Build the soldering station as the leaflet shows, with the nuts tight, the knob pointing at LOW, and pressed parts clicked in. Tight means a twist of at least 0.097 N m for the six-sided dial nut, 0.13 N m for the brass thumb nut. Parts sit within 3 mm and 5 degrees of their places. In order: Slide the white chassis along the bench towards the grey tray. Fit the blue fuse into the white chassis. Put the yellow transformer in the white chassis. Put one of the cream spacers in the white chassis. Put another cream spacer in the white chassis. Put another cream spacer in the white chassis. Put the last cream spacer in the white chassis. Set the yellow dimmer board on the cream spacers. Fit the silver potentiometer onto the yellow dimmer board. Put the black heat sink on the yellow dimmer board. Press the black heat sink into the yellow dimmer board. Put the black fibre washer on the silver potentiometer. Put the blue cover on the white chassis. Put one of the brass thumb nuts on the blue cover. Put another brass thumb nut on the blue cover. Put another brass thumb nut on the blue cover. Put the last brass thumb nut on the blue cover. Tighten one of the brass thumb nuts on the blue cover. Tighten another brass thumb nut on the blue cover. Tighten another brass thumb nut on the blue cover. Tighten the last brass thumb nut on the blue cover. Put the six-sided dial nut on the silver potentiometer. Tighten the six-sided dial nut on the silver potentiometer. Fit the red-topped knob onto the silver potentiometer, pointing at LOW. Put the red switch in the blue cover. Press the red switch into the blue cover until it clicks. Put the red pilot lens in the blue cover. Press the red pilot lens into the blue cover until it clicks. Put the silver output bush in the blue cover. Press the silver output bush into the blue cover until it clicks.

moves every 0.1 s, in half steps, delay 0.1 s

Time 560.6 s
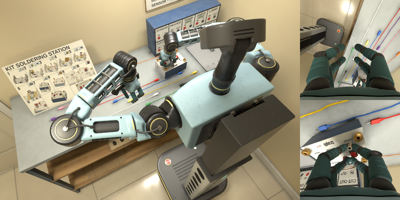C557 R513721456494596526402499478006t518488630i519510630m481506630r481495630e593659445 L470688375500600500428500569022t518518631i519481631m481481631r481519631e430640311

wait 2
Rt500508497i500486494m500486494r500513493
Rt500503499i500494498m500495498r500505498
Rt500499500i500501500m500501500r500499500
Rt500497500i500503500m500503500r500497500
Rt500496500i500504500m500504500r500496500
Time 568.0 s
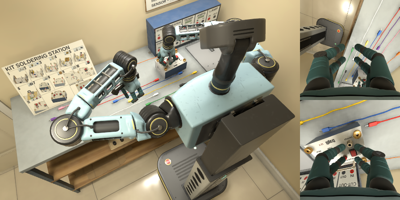C557 R513718457497599513402500478019t519482631i519517631m481519631r481481631e591659444 L470688375500600500428500569022t518518631i519481631m481481631r481519631e430640311

R507416488t500494500i500506500m500506500r500494500
R513400480t500488500i500512500m500512500r500489500
R517398468m500510500
R518412467
R517430468t500498500
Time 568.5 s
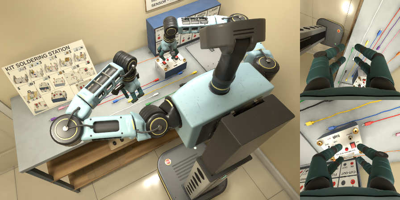C557 R514703454497599514402500478036t519473631i519526632m481527631r481474631e593653445 L470688375500600500428500569022t518518631i519481631m481481631r481519631e430640311

R514456478
Rt500501500i500500499m500499500r500501500
Rm500499500r500501500
R504496498i500499500
hold
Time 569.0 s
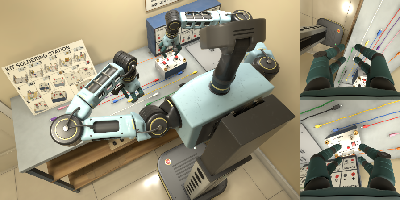C557 R517694450497599514402500478040t519472631i519529631m481528631r481472631e594649445 L470688375500600500428500569022t518518631i519481631m481481631r481519631e430640311

hold
hold
hold
hold
hold
